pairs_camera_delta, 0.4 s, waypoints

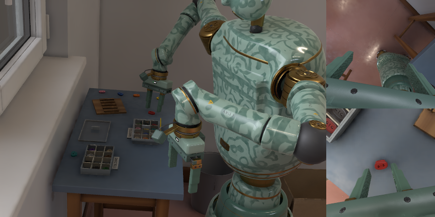R -38 -6 1988, -16 94 29, -84 -29 45, 42. L 48 167 1251, -7 90 43, -39 -42 82, 110. Base. Camera 868, 7 -90 -42

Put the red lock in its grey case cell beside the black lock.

R: position x=-2 y=+0 z=+0 | L: position x=+0 y=+0 z=+0 rotation rx=-0.4 ry=-0.2 rz=+0.1 | base forward=+0 left=+0 turn_left=+0.0
